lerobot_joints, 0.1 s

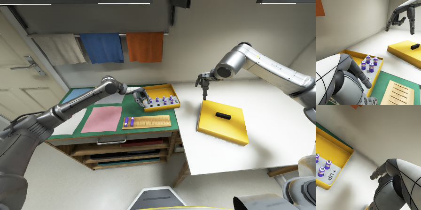R joints 53 71 -36 109 -118 79 -134, 612 -284 177, 0 0 -100, 100 0 0, 74, tips 9 -10 133, 17 112 134, 7 47 80, -11 44 71. L joints 50 47 -46 108 88 -54 25, 601 38 103, -38 -45 -81, -73 69 -5, 11, tips 15 -31 134, 16 -70 136, 7 -47 81, -11 -43 71. Torso joints 663. Base. Head -4 45. Camera 137 -6 563, 70 -4 -71, -6 -100 0
{"right_j1.pos": 52.8, "right_j2.pos": 70.5, "right_j3.pos": -35.9, "right_j4.pos": 109.4, "right_j5.pos": -117.9, "right_j6.pos": 79.3, "right_j7.pos": -134.1, "right_grip.pos": 71, "right_thumb_x.pos": 8.7, "right_thumb_y.pos": -10.1, "right_thumb_z.pos": 133.0, "right_index_x.pos": 16.6, "right_index_y.pos": 112.3, "right_index_z.pos": 133.9, "right_middle_x.pos": 6.6, "right_middle_y.pos": 47.2, "right_middle_z.pos": 80.5, "right_ring_x.pos": -10.8, "right_ring_y.pos": 43.7, "right_ring_z.pos": 71.4, "left_j1.pos": 50.3, "left_j2.pos": 46.8, "left_j3.pos": -46.3, "left_j4.pos": 108.3, "left_j5.pos": 88.3, "left_j6.pos": -53.6, "left_j7.pos": 25.1, "left_grip.pos": 10, "left_thumb_x.pos": 15.4, "left_thumb_y.pos": -31.5, "left_thumb_z.pos": 134.0, "left_index_x.pos": 16.3, "left_index_y.pos": -69.5, "left_index_z.pos": 135.7, "left_middle_x.pos": 6.6, "left_middle_y.pos": -47.4, "left_middle_z.pos": 80.5, "left_ring_x.pos": -10.9, "left_ring_y.pos": -43.2, "left_ring_z.pos": 71.2, "t1.pos": 662.6, "forward.pos": 0.0, "left.pos": 0.0, "turn_left.pos": 0.0, "pan.pos": -3.7, "tilt.pos": 45.3}

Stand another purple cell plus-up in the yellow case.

{"right_j1.pos": 52.9, "right_j2.pos": 70.5, "right_j3.pos": -35.9, "right_j4.pos": 109.4, "right_j5.pos": -117.9, "right_j6.pos": 79.3, "right_j7.pos": -134.1, "right_grip.pos": 71, "right_thumb_x.pos": 8.8, "right_thumb_y.pos": -9.9, "right_thumb_z.pos": 133.1, "right_index_x.pos": 16.6, "right_index_y.pos": 112.3, "right_index_z.pos": 133.8, "right_middle_x.pos": 6.2, "right_middle_y.pos": 46.9, "right_middle_z.pos": 80.6, "right_ring_x.pos": -10.9, "right_ring_y.pos": 43.3, "right_ring_z.pos": 71.8, "left_j1.pos": 51.3, "left_j2.pos": 47.0, "left_j3.pos": -44.9, "left_j4.pos": 103.7, "left_j5.pos": 99.3, "left_j6.pos": -60.1, "left_j7.pos": 9.6, "left_grip.pos": 11, "left_thumb_x.pos": 15.8, "left_thumb_y.pos": -30.7, "left_thumb_z.pos": 134.0, "left_index_x.pos": 16.1, "left_index_y.pos": -69.4, "left_index_z.pos": 135.3, "left_middle_x.pos": 6.2, "left_middle_y.pos": -47.6, "left_middle_z.pos": 80.2, "left_ring_x.pos": -11.0, "left_ring_y.pos": -43.2, "left_ring_z.pos": 70.6, "t1.pos": 662.6, "forward.pos": 0.0, "left.pos": 0.0, "turn_left.pos": 0.0, "pan.pos": -3.7, "tilt.pos": 45.3}
